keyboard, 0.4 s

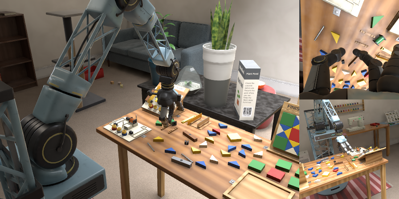R 73 662 1202, 1 100 3, 43 -3 90, 22, tips 0 -24 176, 30 125 157, 0 21 178, -30 123 158. Base. Camera 754, -1 41 91, 100 2 0

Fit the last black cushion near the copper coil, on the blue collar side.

> d67 f20 s54 q7 x1
